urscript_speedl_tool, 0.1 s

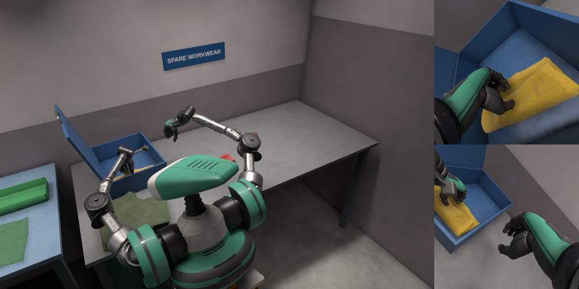R -278 795 1294, -12 99 8, -78 -14 61, 30, tips 15 24 125, 21 69 125, 4 69 125, -13 70 122, -27 72 109. L -506 950 1202, 2 100 -3, 53 -3 -85, 28, tips 15 -25 124, 21 -69 126, 4 -68 125, -13 -69 121, -28 -71 109. Base. Camera 1003, -2 55 84, 100 4 0

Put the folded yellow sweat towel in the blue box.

speedl(in_tool([-0.007, 0.001, 0.001, 0.04, 0.00, 0.00]), a=5) # right
rq_move(177) # right
set_thumb([0.000, 0.000, 0.000]) # right
set_index([0.000, 0.000, 0.000]) # right
set_middle([0.000, 0.000, 0.000]) # right
set_ring([0.000, 0.000, 0.000]) # right
set_little([0.000, 0.000, 0.000]) # right
speedl(in_tool([0.000, 0.001, 0.005, 0.00, 0.00, 0.00]), a=5) # left
rq_move(179) # left
set_thumb([0.000, 0.000, 0.000]) # left
set_index([0.000, 0.000, 0.000]) # left
set_middle([0.000, 0.000, 0.000]) # left
set_ring([0.000, 0.000, 0.000]) # left
set_little([0.000, 0.000, 0.000]) # left
set_base([0.000, 0.000, 0.00])
